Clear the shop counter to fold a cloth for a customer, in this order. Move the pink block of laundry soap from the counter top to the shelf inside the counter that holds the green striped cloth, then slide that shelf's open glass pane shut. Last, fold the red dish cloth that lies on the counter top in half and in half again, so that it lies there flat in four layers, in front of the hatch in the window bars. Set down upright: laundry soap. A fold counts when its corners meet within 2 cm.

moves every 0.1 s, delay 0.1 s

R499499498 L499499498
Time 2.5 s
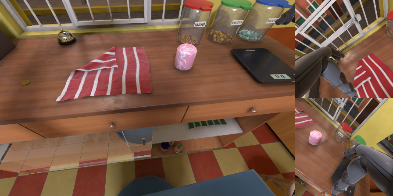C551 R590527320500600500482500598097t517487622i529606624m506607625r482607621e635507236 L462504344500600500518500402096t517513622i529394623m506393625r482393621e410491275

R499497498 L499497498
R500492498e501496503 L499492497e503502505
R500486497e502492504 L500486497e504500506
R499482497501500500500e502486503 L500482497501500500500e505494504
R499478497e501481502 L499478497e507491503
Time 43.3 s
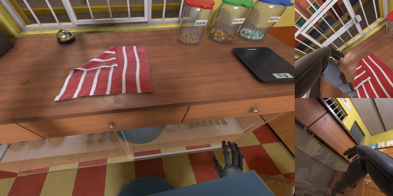C551 R581641285515530594515405527097t517487622i529606623m506607625r482607621e614591209 L462501343500600501518501402096t517513622i529394623m506393625r482393621e418504286

R500481499e500484498 L499482500e507486497
R500482499e500484499 L499483500e506487498
R499485499e498486499 L499486500500500500500e505490498
R499490499e498490500 L499492500e504494499
hold
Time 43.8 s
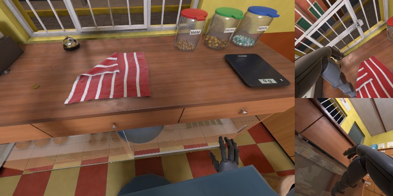C551 R580643290515530594515405527097t517487622i529606623m506607625r482607621e613594214 L461504349500600500518500402096t517513622i529394623m506393625r482393621e420508290

hold
L499498499500500500500
hold
hold
hold
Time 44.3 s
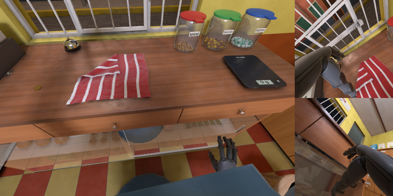C551 R580644290515530594515405528097t517487622i529606623m506607625r482607621e613595214 L461505350500600500518500402096t517513622i529394623m506393625r482393621e420509290

hold
hold
hold
hold
hold
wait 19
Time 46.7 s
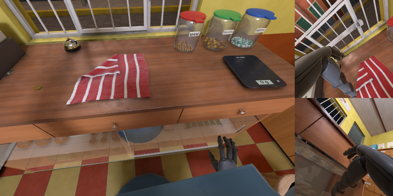C551 R580643290515530594515405527097t517487622i529606623m506607625r482607621e613595214 L461504349500600500518500402096t517513622i529394623m506393625r482393621e420509290

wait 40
Lt502499500i500499499
Lt527482503i501490496m500494499r500498500
Lt554453493i502481490m500481496r499489496
Lt557425474i504469478m500471490r498476488
Lt526411456i503473478m500465481r497474484
Lt492428459m500477485r498477482
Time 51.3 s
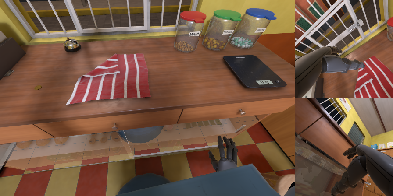C551 R580643290515530594515405527097t517487622i529606623m506607625r482607621e613595214 L461504349500600500518500402061t583441600i532364604m506363615r480371611e420509290

Lt479458476i501493492m500488490
Lt485485492i500499499m500496496r499493493
Lt495501504i499506507m500515510r500502503
Lt492509512i498517515m500569519r504537521
Lt485515516i498521517m500603486r508588508
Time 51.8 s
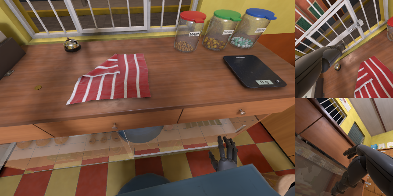C551 R580643290515530594515405528097t517487622i529606623m506607625r482607621e613595214 L461504349500600500518500402018t562404581i532365605m506375620r479368608e420509290

Lt476516513i498521514m500585449r508597464
Lt480511506i498516509m500541447r505564442
Lt488505501r501519456
Lt496505502i499506503m500501493
Lt498504503m500500494r500500494
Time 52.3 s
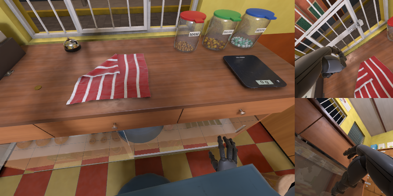C551 R580643290515530594515405528097t517487622i529606623m506607625r482607621e613595214 L461504349500600500518500402000t537420593i530389620m506461570r487464564e420509290

R498496499t500510502i499492501m500497500r500496500 Lt499503502m500499495r500499495
R491487500502496500500t500516502i499487501m500491500r501491500 Lt499501500
R483476501504491501500t500517502i499485501m500488500r501488500
R476467502506487502500t500513500i499488500m500489500r501488500
R472461502507484502500t500505500i499495500m500488500r501488500
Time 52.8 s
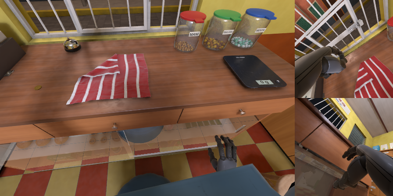C551 R573634291504525597514404524072t517505624i527589625m506595625r483595621e617592215 L461504349500600500518500402000t536422595i530390621m506460565r487463559e420509290

R470459502508483502500t500504500i500495500m500490500r500495500
R470458503508483502500t500505500m500499500r501494500
R470458503508484502500t500510500i500495500m500501500
R470458503508484502500t500501500i500499500m500499500
R470459503508483502500t500497500m500496500r500499500
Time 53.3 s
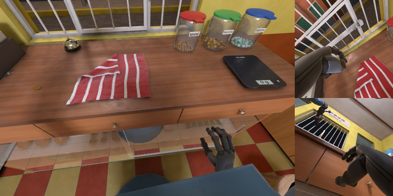C551 R556612293473511596511402515057t517513624i527583625m506589625r484585621e624585223 L461504349500600500518500402000t535422595i529390621m506460565r487463559e420509290

R470459504508483502500
R470458504508483502500i500501500
R470458504508483502500
R470459504508483502500
R470459504508484502500
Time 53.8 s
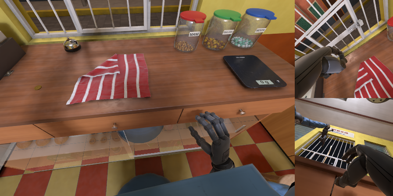C551 R538589295444497583512401504060t517509624i527585625m506585625r484585621e628582234 L461504349500600500518500402000t535422595i529390621m506460565r487463559e420509290

R470459504508484502500
R469459506506483503500
R467461513501484503500
R467466519496485503500
R471476524490488502500
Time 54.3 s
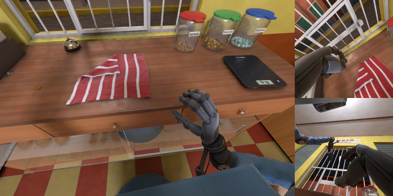C551 R520569301423489563516401503060t517509624i527585625m506585625r484585621e625586247 L461504349500600500518500402000t535422595i530390621m506460565r487463559e420509290

R476486527486492502500e482520512
R480493528483495501500
R483496528482496501500
R484498528482497501500
R485499528482497500500
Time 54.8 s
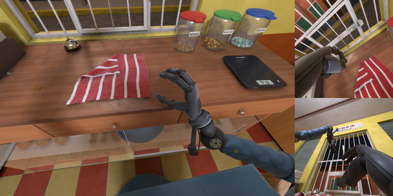C551 R509565316416505554517407533060t517509624i527585625m506585625r484585621e615597252 L461504349500600500518500402000t535422595i529390621m506460565r487463559e420509290

R486498526483497499500e484509518
R486498524484497499500e493496533
R486499523484498496500
R486500523484498493500
R487501520485497490500
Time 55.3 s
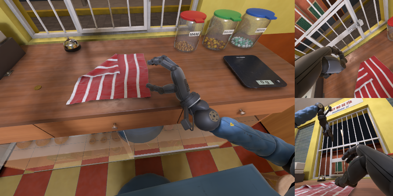C551 R501565329414524545509421560060t517509624i527585625m506585625r484585621e611593269 L461504349500600500518500402000t535422595i529390621m506460565r487463559e420509290

R488501516487497487500
R491501512489498485500
R492501508491498484500 L499500498
R493500505492497484500e499481519 L499510497501502500500e490508500
R494500503494497483500e498465527 L498524496502503500500e477514499
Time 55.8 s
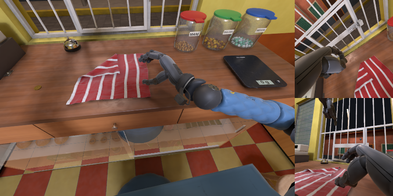C551 R497568335423554533486435575060t517509624i527585625m506585625r484585621e612577287 L461507349500600501517501401000t535422595i529390621m506460565r487463559e418511290

R493501502495497483500e497458531 L498536495503505500500e468517495
R494502504494497482500 L497542495503506499500e464516492
R493500503494497483500 L498543493503506499500e465518490
R493500502495497483500 L498544492503506500500e472524493
R493501502495497483500 L499545493504506500500e477530495
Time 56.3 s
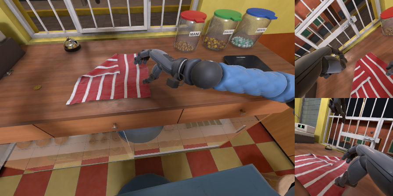C551 R494570337443579522464451579060t517509624i527585625m506585625r484585621e608558301 L460529347500600507506507400000t535422595i529390621m506460565r487463559e401520286

R492501503494497483500 L498545495504506500500e480532495
R492501503494497483500 L498544495503507499500e481532493
R493502502495497483500 L498544494503507500500
R493502502495497483500 L499544494504506500500
R493502503495497483500 L499544494504506500500e487536491
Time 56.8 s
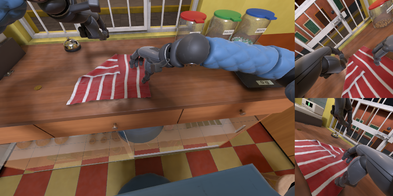C551 R491572339470595511447474581060t517509624i527585625m506585625r484585621e597547310 L460554345501599514494514401000t535422595i529390621m506460565r487463559e390537282

R493502503495497483500 L498544494504506500500
R493503502495497483500 L498544494503506500500
R493502501495497486500 L499538495503506500500
R495501501496498489500 L499533495503505500500
R498500501498499493500 L500520497
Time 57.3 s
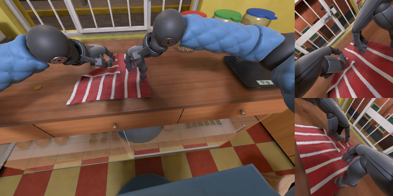C551 R489574340498600500439498579060t517509624i527585625m506585625r484585621e583539316 L459576342503598520484520403000t535422595i529390621m506460565r487463559e384553275

hold
L501499499
hold
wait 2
L500498499
L500497499
